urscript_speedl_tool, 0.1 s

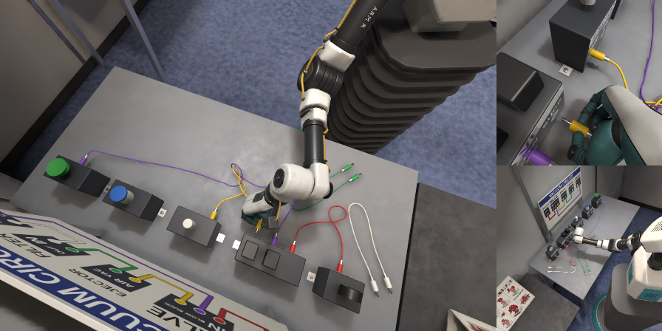R 38 689 68, 19 86 -47, -91 34 25, 2, tips 18 34 106, 18 58 108, 7 45 63, -10 43 56, -22 42 51. Base. Camera 718, 0 94 35, 100 0 0

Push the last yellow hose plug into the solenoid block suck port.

speedl(in_tool([0.012, 0.003, 0.008, 0.00, 0.00, 0.00]), a=5)
rq_move(255)
set_thumb([0.000, 0.000, 0.000])
set_index([0.000, 0.000, 0.000])
set_middle([0.000, 0.000, 0.000])
set_ring([0.000, 0.000, 0.000])
set_little([0.000, 0.000, 0.000])
set_base([0.000, 0.000, 0.00])
